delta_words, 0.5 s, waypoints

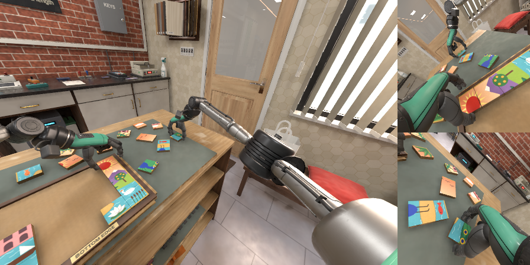R -84 377 581, 1 100 0, -83 1 56, 64, tips 15 7 124, 24 86 125, 6 87 125, -10 40 66, -21 39 60. L -311 365 369, 10 99 13, -62 16 -77, 67, tips 15 -5 124, 24 -87 126, 7 -87 125, -10 -40 63, -22 -39 57. Base. Camera 406, 4 52 85, 100 -7 0

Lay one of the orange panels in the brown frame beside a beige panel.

R down 2 near 1 tipnear 1 cw 1 tipleft 1 close 6t500506500i500496500m500494500r500500500l501500500 L right 1 tipleft 1 open 4t500502501i500494500m500494500r500500502l501500502 B500501500
